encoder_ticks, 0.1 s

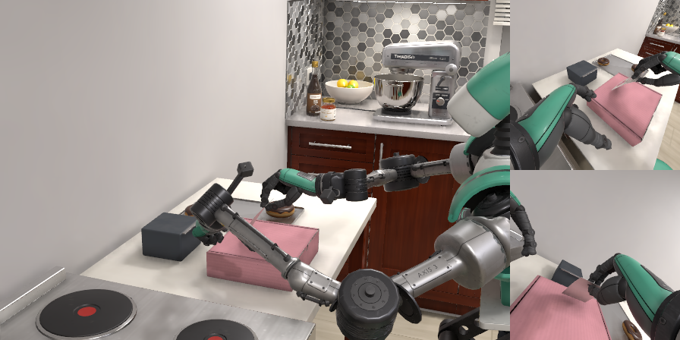R joints 75 27 -75 117 -6 -92 82, 568 -4 158, 67 0 -74, 73 -10 67, 0, tips 15 40 123, 23 50 124, 6 53 123, -10 43 56, -22 42 51. L joints 67 47 -40 80 102 -75 6, 576 173 141, -31 -56 -77, -87 48 -1, 90, tips 15 6 125, 24 -100 126, 6 -99 126, -10 -40 66, -22 -39 59. Torso joints 231. Base. Camera 103 1293 681, 34 -89 -30, -93 -36 0
2905,2352,1190,3376,1980,1004,2977,0,15,40,123,23,50,124,6,53,123,-10,43,56,-22,42,51,2814,2578,1592,2955,3213,1197,2114,90,15,6,125,24,-100,126,6,-99,126,-10,-40,66,-22,-39,59,231,0,0,2048

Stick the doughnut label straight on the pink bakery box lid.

2878,2358,1165,3389,1945,1000,2999,0,16,49,120,22,45,122,6,48,121,-10,44,56,-21,41,52,2814,2558,1557,2974,3196,1237,2132,90,15,6,125,24,-99,126,6,-100,126,-10,-40,66,-21,-39,59,232,0,0,2048
